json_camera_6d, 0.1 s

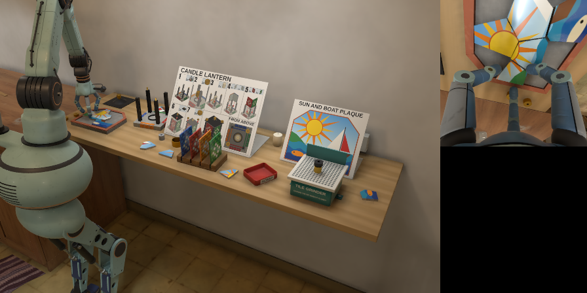R -613 -168 1903, 2 86 51, -66 39 -64, 50, tips 0 -33 146, 29 17 146, -28 16 146. Base. Camera 848, -2 -86 -51
{"arm": {"position": [-0.613, -0.168, 1.903], "rotation": [0.753, 0.324, -0.572, -0.657, 0.392, -0.644], "gripper": 0.050, "thumb": [0.000, -0.033, 0.146], "index": [0.029, 0.017, 0.146], "middle": [-0.028, 0.016, 0.146]}, "base": [0.000, 0.000, 0.000]}

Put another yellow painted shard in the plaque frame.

{"arm": {"position": [-0.613, -0.174, 1.900], "rotation": [0.753, 0.324, -0.572, -0.657, 0.392, -0.644], "gripper": 0.050, "thumb": [0.000, -0.033, 0.147], "index": [0.029, 0.017, 0.147], "middle": [-0.029, 0.016, 0.146]}, "base": [0.000, 0.000, 0.000]}
